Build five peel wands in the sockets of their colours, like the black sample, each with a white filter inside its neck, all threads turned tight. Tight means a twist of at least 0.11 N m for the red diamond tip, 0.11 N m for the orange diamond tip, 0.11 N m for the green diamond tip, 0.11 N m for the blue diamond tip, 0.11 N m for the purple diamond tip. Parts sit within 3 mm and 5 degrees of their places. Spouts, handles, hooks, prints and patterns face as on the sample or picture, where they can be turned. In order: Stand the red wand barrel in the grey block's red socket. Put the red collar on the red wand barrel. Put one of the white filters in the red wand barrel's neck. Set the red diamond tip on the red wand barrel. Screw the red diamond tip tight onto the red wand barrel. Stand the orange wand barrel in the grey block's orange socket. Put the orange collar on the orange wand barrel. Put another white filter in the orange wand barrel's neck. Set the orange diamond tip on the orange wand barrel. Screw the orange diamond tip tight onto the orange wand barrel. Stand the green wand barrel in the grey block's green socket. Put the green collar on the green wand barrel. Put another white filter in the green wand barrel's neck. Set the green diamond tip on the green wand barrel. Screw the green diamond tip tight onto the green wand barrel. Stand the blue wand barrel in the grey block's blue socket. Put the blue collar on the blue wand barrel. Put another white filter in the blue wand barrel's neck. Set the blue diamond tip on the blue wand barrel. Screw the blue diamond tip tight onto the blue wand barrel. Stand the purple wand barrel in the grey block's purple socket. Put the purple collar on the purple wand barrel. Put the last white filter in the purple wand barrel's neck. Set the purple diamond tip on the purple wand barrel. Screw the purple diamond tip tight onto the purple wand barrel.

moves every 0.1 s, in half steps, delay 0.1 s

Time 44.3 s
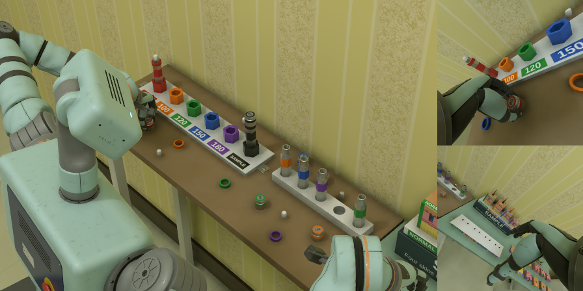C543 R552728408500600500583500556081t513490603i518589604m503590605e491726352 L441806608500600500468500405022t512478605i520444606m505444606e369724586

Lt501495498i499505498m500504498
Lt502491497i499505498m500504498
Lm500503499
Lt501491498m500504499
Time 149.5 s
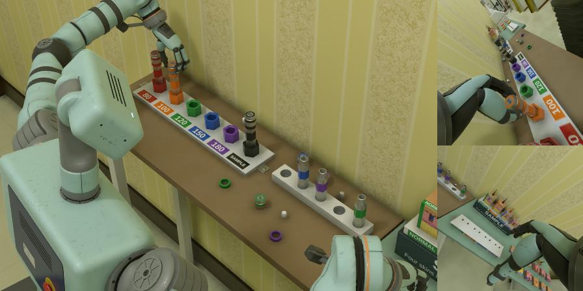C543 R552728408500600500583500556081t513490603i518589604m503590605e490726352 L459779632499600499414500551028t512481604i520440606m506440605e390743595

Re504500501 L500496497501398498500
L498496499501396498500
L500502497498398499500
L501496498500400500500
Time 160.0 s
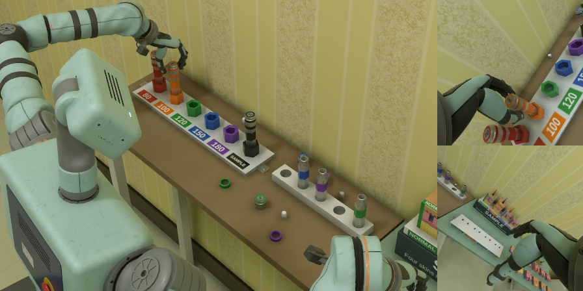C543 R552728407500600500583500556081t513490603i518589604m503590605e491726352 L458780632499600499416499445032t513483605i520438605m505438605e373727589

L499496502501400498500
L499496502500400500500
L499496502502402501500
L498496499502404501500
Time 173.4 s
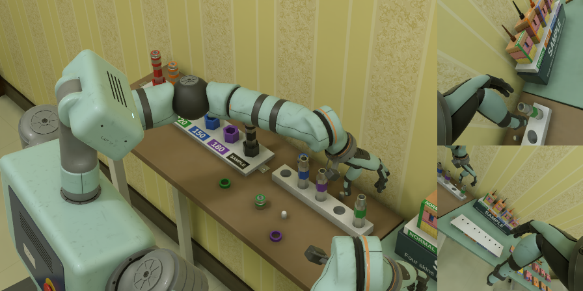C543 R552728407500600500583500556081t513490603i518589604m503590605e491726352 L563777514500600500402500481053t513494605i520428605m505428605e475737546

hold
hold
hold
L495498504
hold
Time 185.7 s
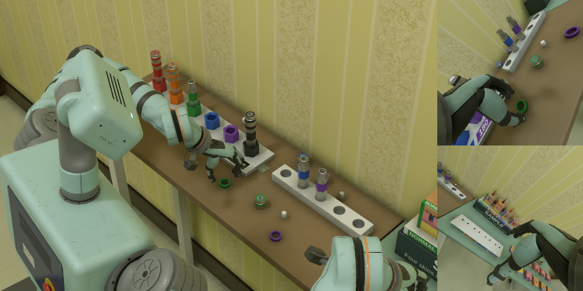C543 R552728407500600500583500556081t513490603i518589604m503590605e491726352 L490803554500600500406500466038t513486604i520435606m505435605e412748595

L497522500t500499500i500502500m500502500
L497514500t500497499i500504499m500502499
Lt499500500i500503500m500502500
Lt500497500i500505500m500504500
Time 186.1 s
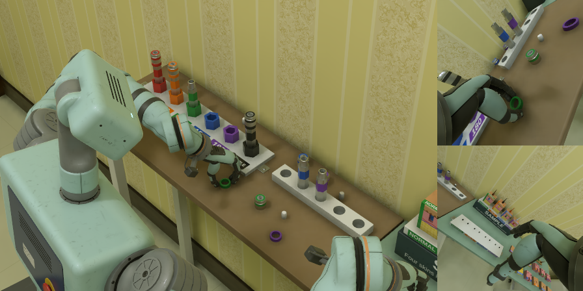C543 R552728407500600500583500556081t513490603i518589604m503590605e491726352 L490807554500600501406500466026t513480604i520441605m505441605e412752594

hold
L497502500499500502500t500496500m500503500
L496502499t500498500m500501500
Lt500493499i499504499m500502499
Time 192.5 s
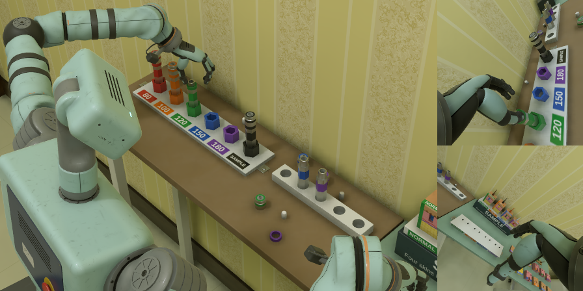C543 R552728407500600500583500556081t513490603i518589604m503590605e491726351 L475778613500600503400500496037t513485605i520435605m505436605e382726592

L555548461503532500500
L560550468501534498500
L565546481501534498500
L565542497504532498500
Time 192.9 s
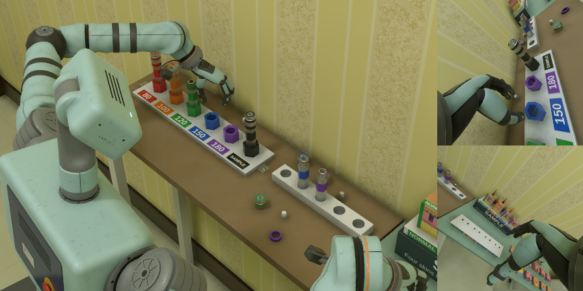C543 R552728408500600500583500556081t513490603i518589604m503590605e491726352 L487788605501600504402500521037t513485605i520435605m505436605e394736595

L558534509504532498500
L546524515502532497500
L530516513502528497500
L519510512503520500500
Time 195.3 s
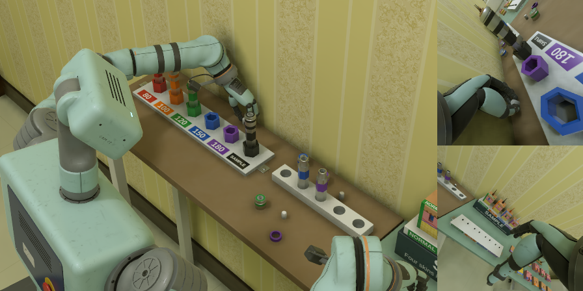C543 R552728407500600500583500556081t513490603i518589604m503590605e490726351 L504806608504600507417500555006t513469604i520450605m506452605e417753593

L497480500t500497499i499501500m500501499e503486502
L498468499e502480504
L496458499t500498500e496478505
L486452502500494500500
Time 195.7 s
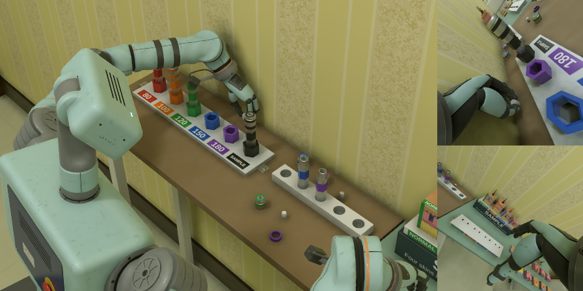C543 R552728407500600500583500556081t513490603i518589604m503590605e490726351 L503801608504600507417500555006t513470604i520450605m506451605e417751594

L474452505498484499500
L452444514498476499500i500501500m500501500
L431436521499472502500t500499499
L420432522499470502500
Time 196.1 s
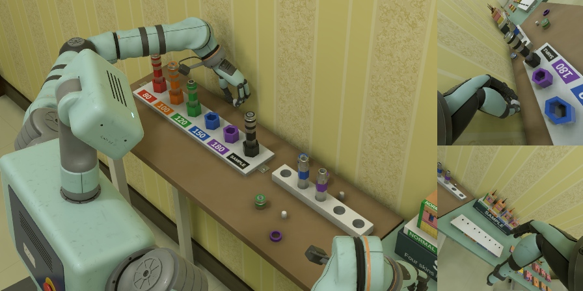C543 R552728408500600500583500556081t513490603i518589604m503590605e491726352 L498792610504600508411500546007t513470605i520450605m506451605e408744596

L417434523500468500500i500500499m500501500
L419440524500468500500
L426446522499470502500
L442462516499474502500t501496499i500502500m500502499
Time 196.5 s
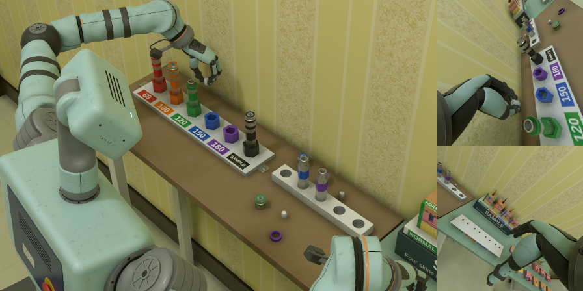C543 R552728407500600500583500556081t513490603i518589604m503590605e491726352 L478777616502600509402500521007t513470604i520450605m506451605e389732594

L459480511500480500500t501494499i500503500m500503499
L475496506500486500500
L489506502499492502500
L496506499t500496499
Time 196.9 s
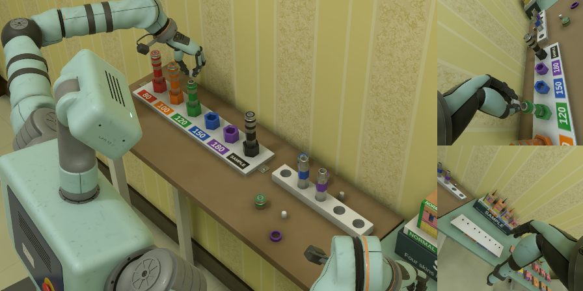C543 R552728407500600500583500556081t513490603i518589604m503590605e491726352 L471774618500600508400500507005t513469604i520450605m506452605e381726591

Lt500498499i499501499m499502499
Lt500499499m499501499
L498496499
Lt500499500i500500501
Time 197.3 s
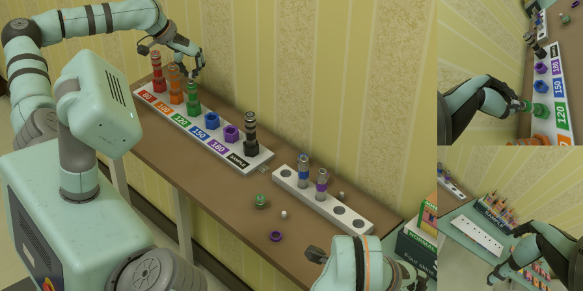C543 R552728408500600500583500556081t513490603i518589604m503590605e491726352 L471775618500600508400499506006t513470604i520450605m505452605e380726591

L497504498t500496499i500502500
L496512499t500494498i500503499m500502499
L496512499t500495499
L498512499t500497499i500502499
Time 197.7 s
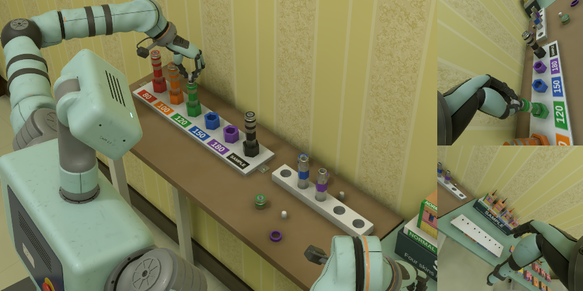C543 R552728408500600500583500556081t513490603i518589604m503590605e491726352 L470777618500600508400499506005t513469604i520450605m505452605e380726591

L498510499m500501500
L498506499
L498502499
hold
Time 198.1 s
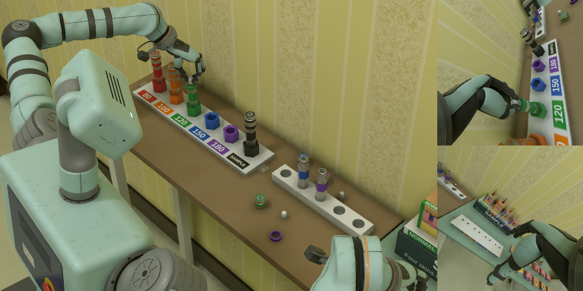C543 R552728408500600500583500556081t513490603i518589604m503590605e491726352 L470779618500600508400499506006t513470604i520450605m505452605e380727591

hold
L497498500501498498500t500499500i500501500
L497498500501496498500t500499500i500501500m500500501
L498498499500496500500t500501500i500499500m500499500
Lt500502500i500498500m500498500
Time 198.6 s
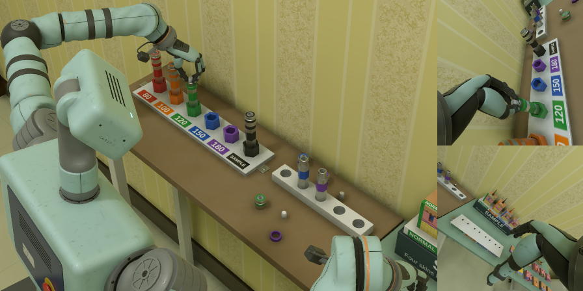C543 R552728408500600500583500556081t513490603i518589604m503590605e491726352 L470779618500600509400500505006t513470604i520450605m505452605e380727591

Lt500502500i500497500m500497500
Lt500503500i500496500m500496500
L498492499500502500500t500509500i500491500m500488500
L497486498t500514500i500486500m500484500
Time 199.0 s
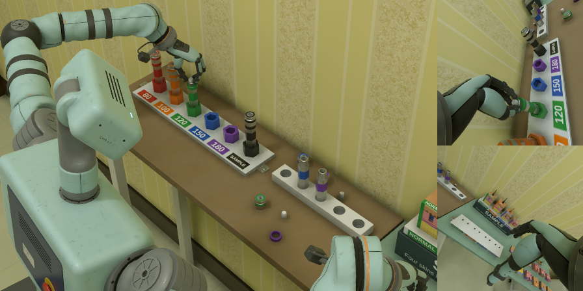C543 R552728408500600500583500556081t513490603i518589604m503590605e491726352 L470779618500600508400500504011t513472604i520448605m505450605e380727591

L490484487498496499500t500518500i500483500m500481500
L486484472498486499500t500515500m500486500
L488492446500476500500
L496500419497470500500m500497500
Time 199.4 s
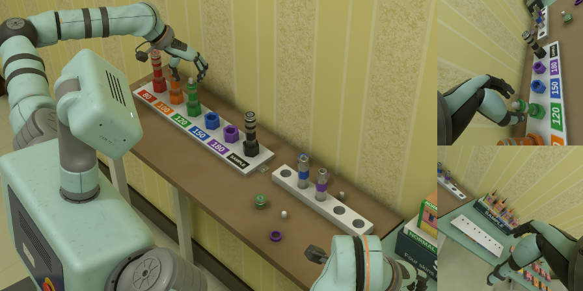C543 R552728408500600500583500556081t513490603i518589604m503590605e491726352 L469776616500600508400500500045t513489604i521431605m505431605e377724590

L510506404497468500500
L523512400497468500500
L535516401496466499500
L541516406497466498500
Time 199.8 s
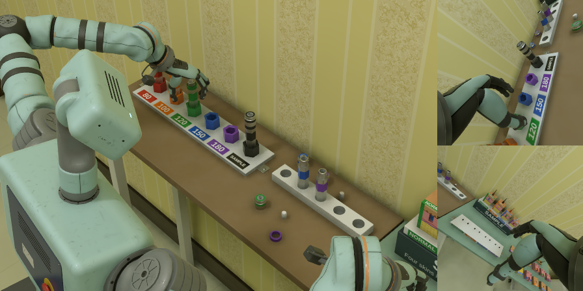C543 R552728407500600500583500556081t513490603i518589604m503590605e491726352 L471778596498600507403499477052t513493604i521429605m505428605e376722589

L546516409497466498500e585536530
L551516410497466498500
L555516411497466498500
L557518412497466498500
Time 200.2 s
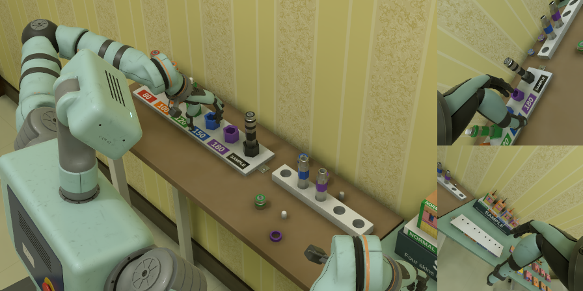C543 R552728408500600500583500556081t513490603i518589604m503590605e491726352 L481782576498600504412500453052t513493604i521429605m505428605e394730595

L555518414498466499500
L557520415498466499500
L560520418500466497500
L559522419500466497500
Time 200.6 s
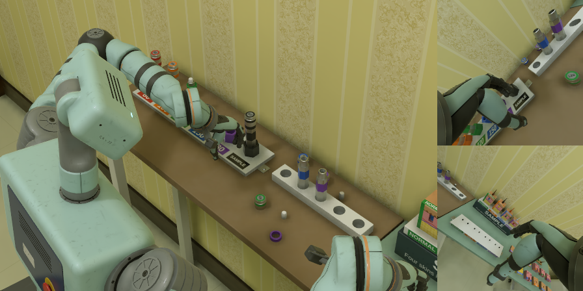C543 R552728408500600500583500556081t513490603i518589604m503590605e491726352 L494787557498600502426500432052t513493604i521429605m505428605e424737593

L556522427498466496500
L550522435498468496500
L535520451500474497500
L521516469500480497500
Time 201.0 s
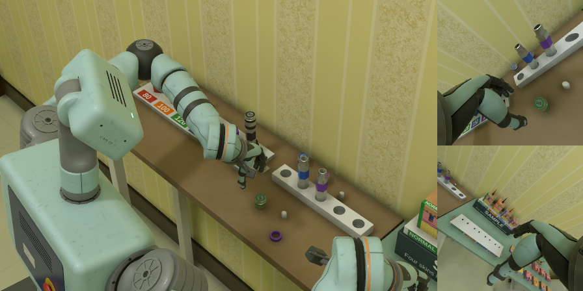C543 R552728407500600500583500556081t513490603i518589604m503590605e491726351 L505792542499600501443501418052t513493604i521429605m505428605e450736579

L511514486497486498500
L502510497498490499500
L497504500
hold
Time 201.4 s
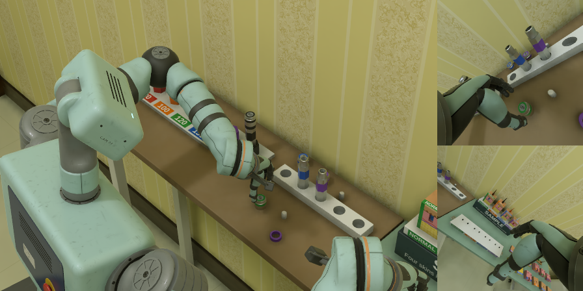C543 R552728407500600500583500556081t513490603i518589604m503590605e491726352 L510796536500600501455500410052t513493604i521429605m505428605e457736573

hold
hold
L497498500
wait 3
L496512502498500499500t500493500i499506500m500505500
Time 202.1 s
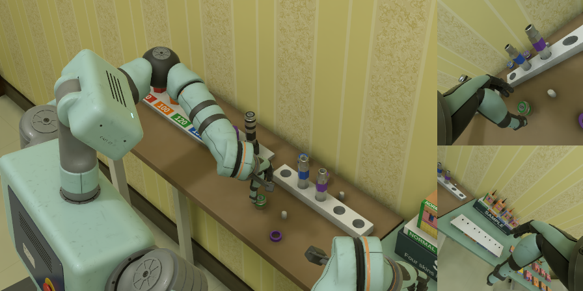C543 R552728407500600500583500556081t513490603i518589604m503590605e491726351 L510797536500600501456501410052t513493604i521429605m505428605e457737573

L496526502t500488500i499512500m500511500
L497532500t500487500i500513500m500512500
L497532500t500489500i500512500m500512500e498536499
L496526499t500490500i500510500m500511500
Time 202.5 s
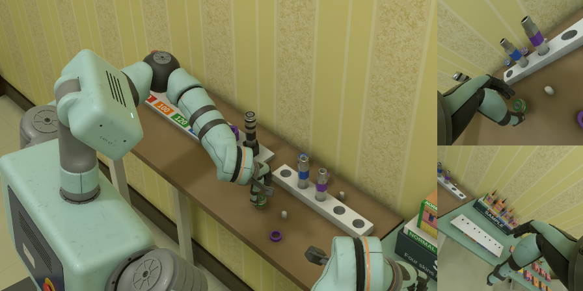C543 R552728407500600500583500556081t513490603i518589604m503590605e491726352 L510801536500600500456500410038t513486604i520436605m505434605e457740573

L496516499t500492500i500504500m500504500
L497506500t500502500i500499500m500504500
Lt501498499i499502499m501500500
Lt501494498i499505499m500502499
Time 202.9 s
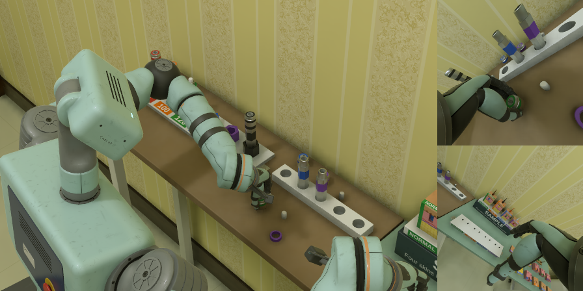C543 R552728407500600500583500556081t513490603i518589604m503590605e491726352 L510806536500600500456500410022t512479605i520444606m505445605e457745573

Lt501490498i499506499m500502499
hold
Lt501490498i499506499m500503500
Li499507498m500503499
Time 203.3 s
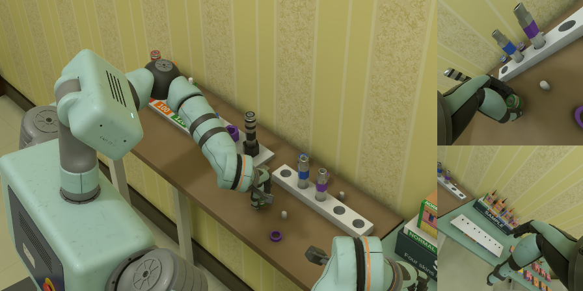C543 R552728407500600500583500556081t513490603i518589604m503590605e491726352 L510806536500600500456500410020t512478604i520444606m505445605e457745573

hold
hold
L497492500
L496484502
L492478514500492500500
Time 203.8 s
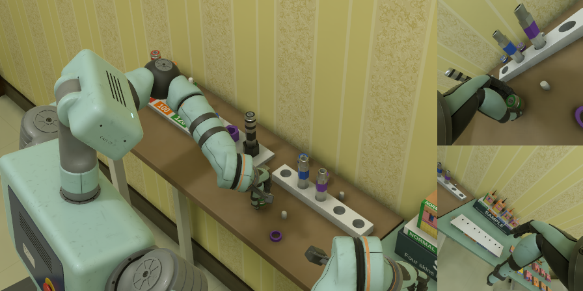C543 R552728407500600500583500556081t513490603i518589604m503590605e491726352 L510806536500600500456500410020t512478604i520445605m505446605e457744573

L484472528500484500500e502420501
L472468549500474500500e504342485
L464460571500466500500e492328474
Re502498501 L459454584500464500500e470368487
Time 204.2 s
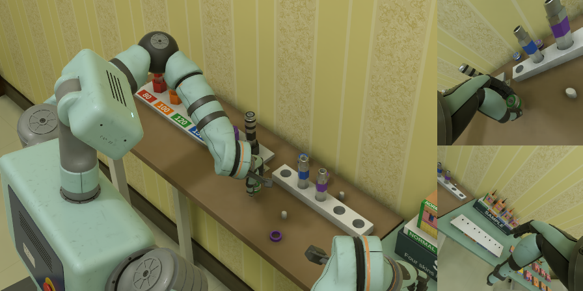C543 R552728408500600500583500556081t513490603i518589604m503590605e490726351 L507801542500600500467500406020t512478604i520445605m505446605e457726573

L456454587500464500500e455418506
L454456591499464502500e446450522
L455458592499464502500e443464525
L457460590502464501500e443472525
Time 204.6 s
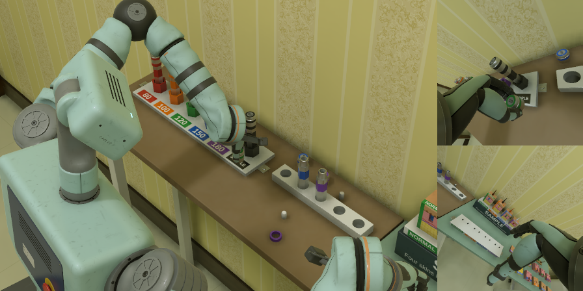C543 R552728407500600500583500556081t513490603i518589604m503590605e490726351 L497791563501600499496499400020t512478604i520445605m505446605e447705574

L455460589502464501500
L455460589502464501500
L455460589502464501500
L454462591502466501500
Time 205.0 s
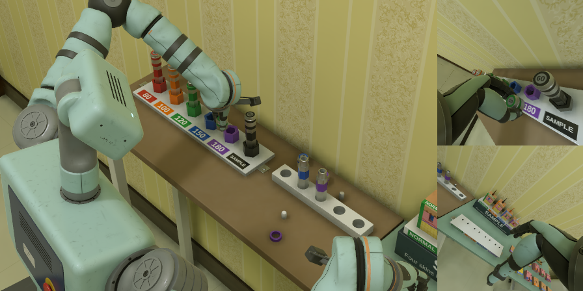C543 R552728407500600500583500556081t513490603i518589604m503590605e490726352 L488783583501600500524499403020t512478604i520445605m505446605e434700579

L454464591500466500500
L454464591500464500500
L455464589502464501500
L458470581502466501500
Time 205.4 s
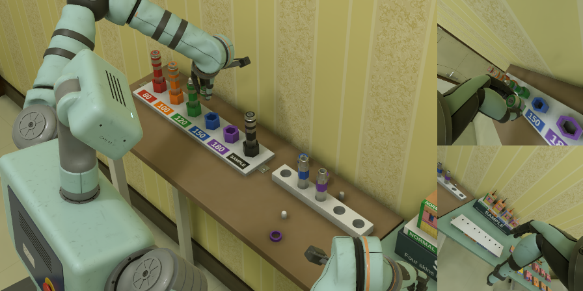C543 R552728407500600500583500556081t513490603i518589604m503590605e490726351 L479775602501600499548499413020t512478604i520445605m505446605e423699583

L463474572502466501500
L470484555502470501500
L479492537503478500500
L487500520503486500500
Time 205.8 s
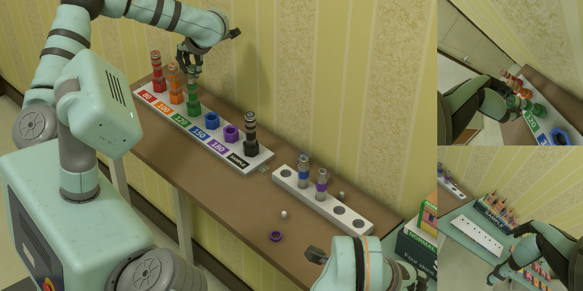C543 R552728407500600500583500556081t513490603i518589604m503590605e490726351 L472771617500600499568499426020t512478604i520445605m505446605e420699584

L494506508502492501500
L496504502500496500500
L497500500
hold
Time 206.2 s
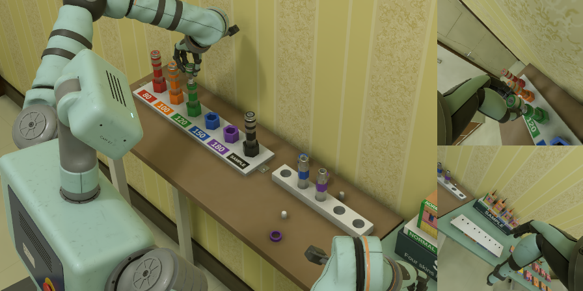C543 R552728407500600500583500556081t513490603i518589604m503590605e490726352 L471772619500600500572500430020t512478604i520445605m505446605e421700584

hold
L498504496500502500500
L498512493500504500500
L496514495500504500500
L497512498
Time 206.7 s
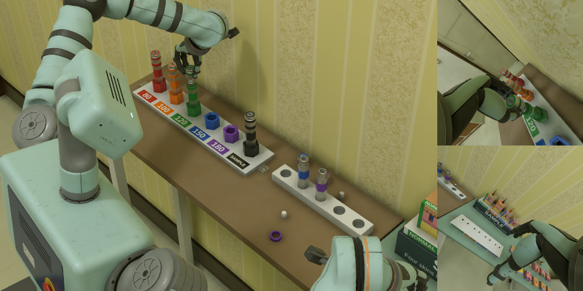C543 R552728407500600500583500556081t513490603i518589604m503590605e490726351 L471774618500600500571500429020t512478604i520445605m505446605e421700585

L497514500
L497514500
L498508499
L498504499
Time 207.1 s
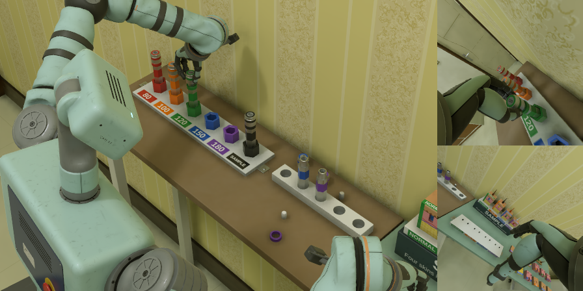C543 R552728407500600500583500556081t513490603i518589604m503590605e490726352 L471778618500600500570500429020t512478604i520445605m505446605e421702585

hold
hold
L497498500500514500500
L497498500500532500500t502489497
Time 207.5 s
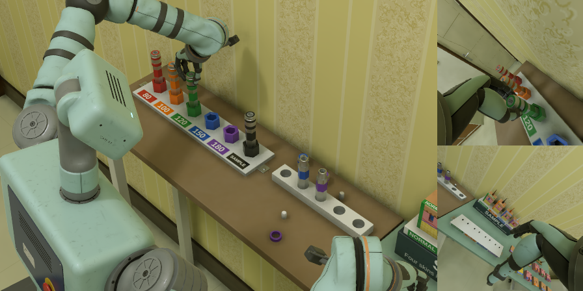C543 R552728407500600500583500556081t513490603i518589604m503590605e490726351 L471779618500600500570500429020t512478604i520445605m505446605e422702585

L496498499500558500500
L494498501500582500500i499507498
L496498502500594500500
L497498500498596499500
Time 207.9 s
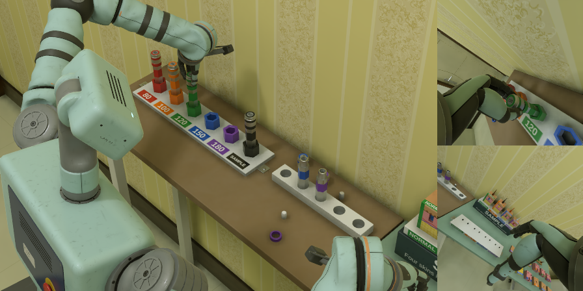C543 R552728407500600500583500556081t513490603i518589604m503590605e490726352 L470779618500600500535500406019t513477604i520444605m505446605e411704588

L497498500498596499500
L497498500500596497500
L497498500500598497500
L497498500498598499500
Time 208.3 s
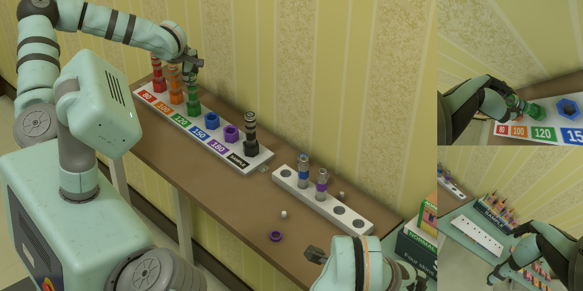C543 R552728408500600500583500556081t513490603i518589604m503590605e490726352 L470779618500600500464500407019t513477604i520444605m505446605e391710590

L497500500498594499500
L497500500498590499500t500490498i499508498
L499498502498586499500
L500498503498586499500
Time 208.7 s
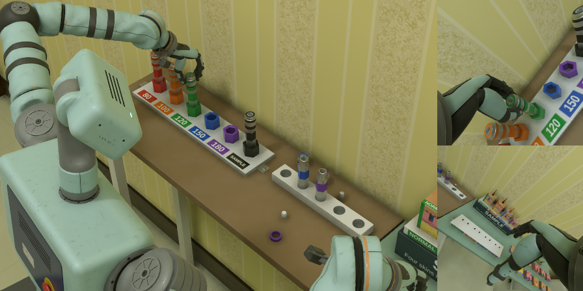C543 R552728407500600500583500556081t513490603i518589604m503590605e490726352 L470779618499600500411499454019t513477604i520444605m505446604e382714589

L500498503498590499500
L500498500498594499500e545516517
L501498498500584497500
L501498498500566497500e545526517
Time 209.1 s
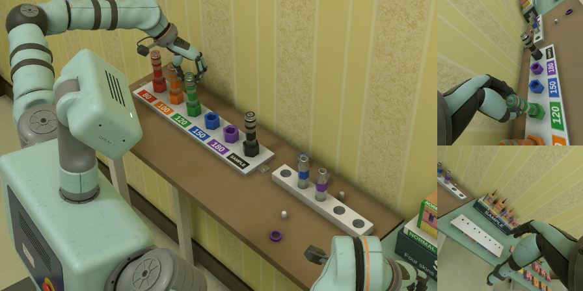C543 R552728408500600500583500556081t513490603i518589604m503590605e490726352 L470779619499600500402499519019t513477605i520444605m505446604e387717591

L498498499498540499500
L497498498500516500500
hold
hold
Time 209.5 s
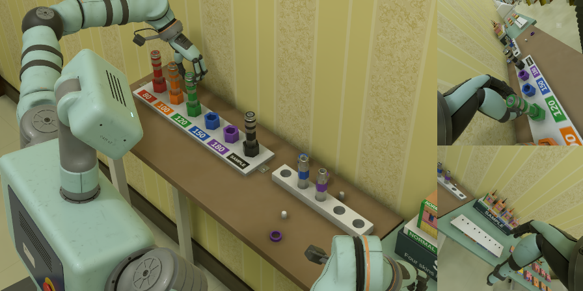C543 R552728408500600500583500556081t513490603i518589604m503590605e490726352 L471779619500600500413501550019t512477605i520444605m505446604e393720593

hold
L500498500500498500500t500495499i500504499m500501500
L500498500500496500500t500501500i500499500m500499500e499508502
L498498499500490500500e492510501
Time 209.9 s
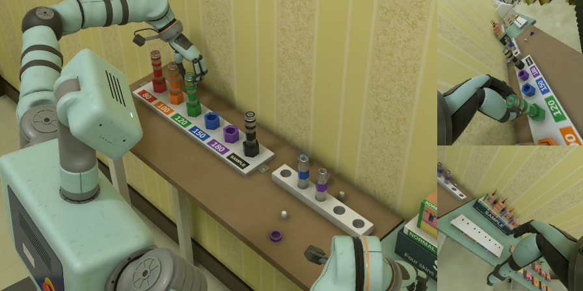C543 R552728408500600500583500556081t513490603i518589604m503590605e490726352 L471779619500600500413500549020t512477605i520444605m505446605e393720593

L497496500500484500500t500502500i500498500m500498500
L498496499500466500500t500502500i500498500m500498500
L498498499500444500500t500503500i500496500m500497500
L496498499502420501500t501504500m500495500
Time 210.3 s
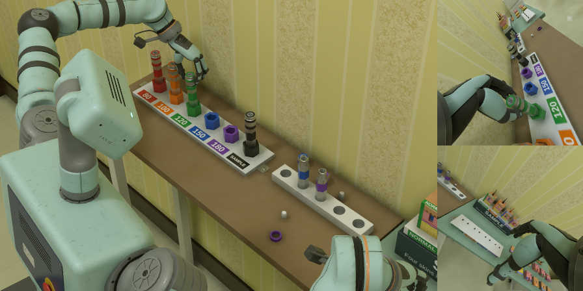C543 R552728408500600500583500556081t513490603i518589604m503590605e490726352 L471779619500600500408500540023t512479605i520442605m505444605e389721593

L496498499502404501500
L498496496500402500500
L500496497501406498500
L500496500501404498500
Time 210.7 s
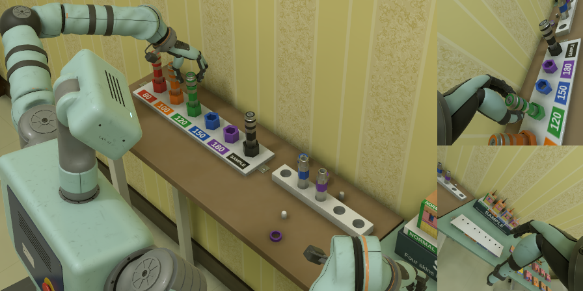C543 R552728408500600500583500556081t513490603i518589604m503590605e490726352 L470779619499600500402499479031t513483605i520439606m505439605e382717589

L502496501501398498500
L500496503503394500500e554488511
L499496502502392501500
L499496502502392501500
